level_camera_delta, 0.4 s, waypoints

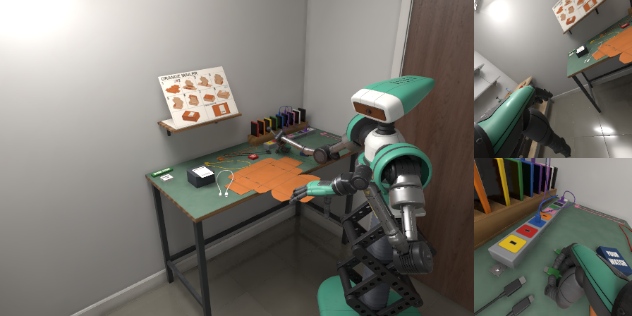R 244 918 2053, -27 91 30, 75 0 66, 4, tips 18 34 105, 18 61 107, 6 44 64, -10 41 57, -21 41 52. L 223 635 962, -23 96 15, 81 27 -52, 96, tips 15 12 123, 21 -106 124, 4 -106 125, -13 -107 122, -28 -104 102. Base. Camera 1763, -2 42 91, 100 4 0

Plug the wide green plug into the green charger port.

R501496500499500501496t500507497i501493497m500500499r499502499l500501500 L500500500501500499500 B500500500
